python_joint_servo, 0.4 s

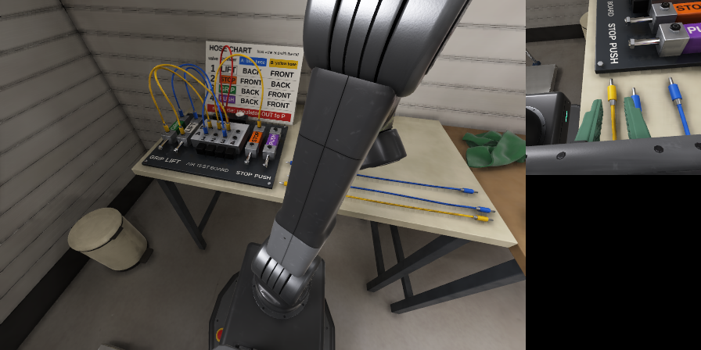R joints 27 16 107 43 86 48, 326 -15 52, 0 76 -64, 100 0 1, 26. Torso joints 287. Base. Head 13 48. Camera -93 17 506, 65 15 -74, 23 -97 0
arm.servo_j([0.463, 0.281, 1.874, 0.759, 1.496, 0.838])
arm.gripper.move(0.026)
torso.move(0.287)
base.move(0.000, 0.000, 0.000)
head.move(0.228, 0.839)

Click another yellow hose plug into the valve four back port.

arm.servo_j([0.406, 0.284, 1.921, 0.792, 1.427, 0.837])
